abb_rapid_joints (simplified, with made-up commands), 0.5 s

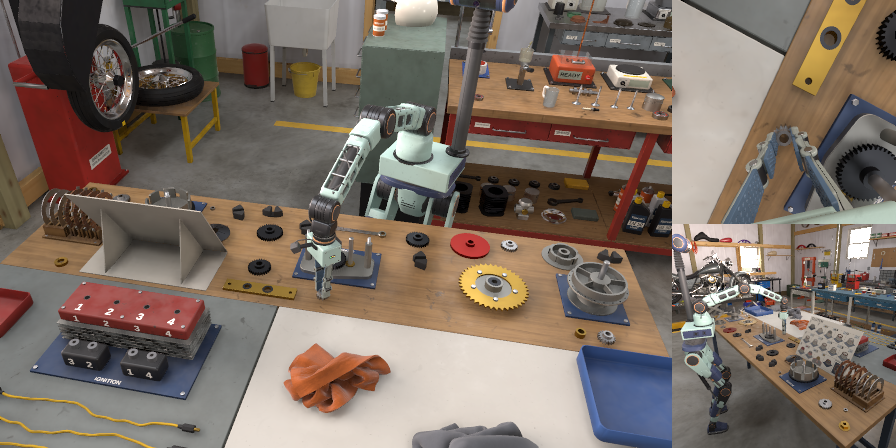R joints 1 65 4 51 -4 64 32, 701 1 46, 0 -1 -100, -50 -87 1, 24. Torso joints 375. Base. Camera 1726 580 1111, -72 -38 -58, -48 87 3
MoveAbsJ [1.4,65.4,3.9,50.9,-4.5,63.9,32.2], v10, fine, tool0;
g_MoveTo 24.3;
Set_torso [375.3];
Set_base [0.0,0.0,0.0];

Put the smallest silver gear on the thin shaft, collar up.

MoveAbsJ [1.7,55.0,4.7,54.9,-4.7,70.5,28.5], v200, fine, tool0;
g_MoveTo 0.4;
